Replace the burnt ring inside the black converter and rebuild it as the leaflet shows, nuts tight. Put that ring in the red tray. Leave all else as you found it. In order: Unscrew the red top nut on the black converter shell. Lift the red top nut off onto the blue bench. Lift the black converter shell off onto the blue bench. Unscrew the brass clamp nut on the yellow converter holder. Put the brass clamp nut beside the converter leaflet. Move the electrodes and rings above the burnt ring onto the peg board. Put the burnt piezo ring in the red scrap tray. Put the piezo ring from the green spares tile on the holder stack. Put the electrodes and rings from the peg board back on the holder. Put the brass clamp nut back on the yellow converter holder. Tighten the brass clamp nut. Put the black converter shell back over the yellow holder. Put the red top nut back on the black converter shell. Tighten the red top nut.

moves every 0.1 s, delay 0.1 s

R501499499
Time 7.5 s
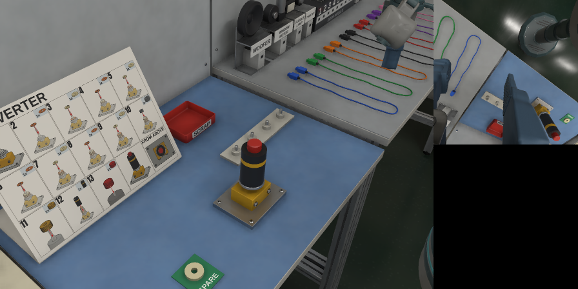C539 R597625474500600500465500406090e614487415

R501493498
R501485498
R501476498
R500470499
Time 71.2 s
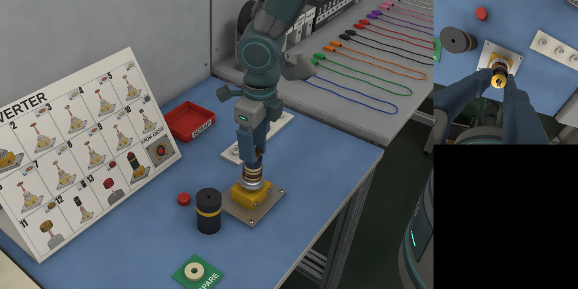C539 R519651427504600505554493584026e557502403

R501498500500500500500
hold
R501498500500500500516
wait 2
R501499499
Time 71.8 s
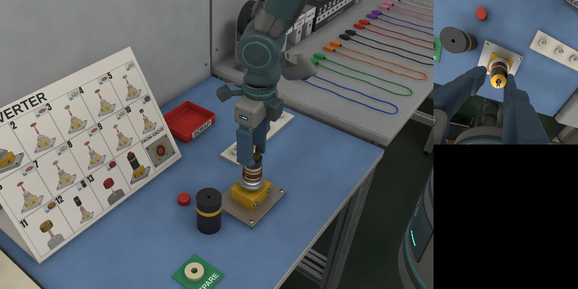C539 R519651427504600505554494584042e557502403

R502499498500513500500
R506499497500537500500
R507499495500553500500
R506499492500558500500
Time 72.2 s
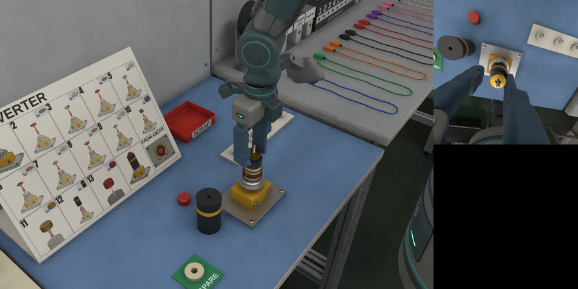C539 R520651426505600504580493559042e557502403

R503499491500558500500
R501499491500558500500
R499499491499558500500
R498499491499558500500
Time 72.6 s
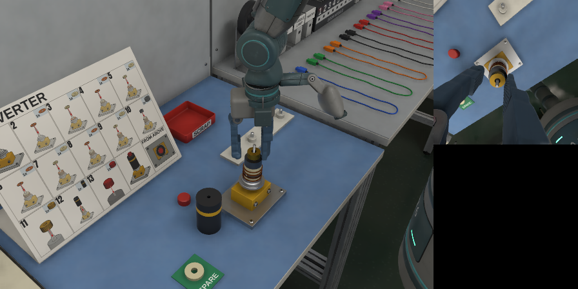C539 R521651423507600499597493475042e557502403

R496498493499558500500
R495498494500558501500
R494499495500558501500
R493499496499558501500
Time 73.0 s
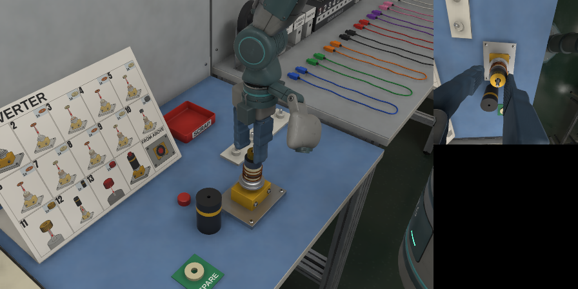C539 R519651420503600494542493410042e557502403

R492499499499558501500
R492499501500558501500
R493499502500558501500
R494498503500558501500
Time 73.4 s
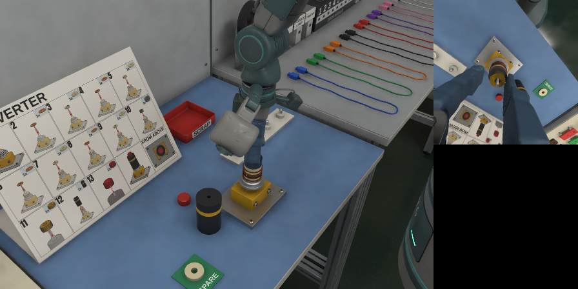C539 R515651420497600494456493410042e557502403

R495498506500558501500
R496499507500558500500
R498499507500558500500
R500499507500557501500
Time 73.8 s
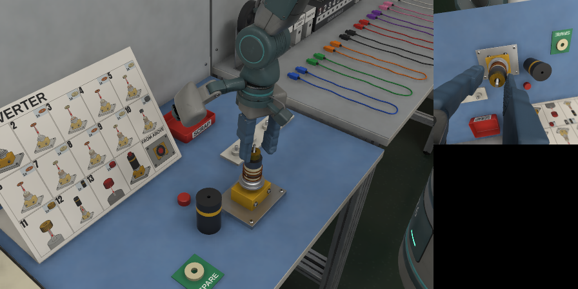C539 R513651423494600498403494477042e557502403

R502498507501555501500
R504498507501555500500
R505499506501555500500
R506499506501556500500
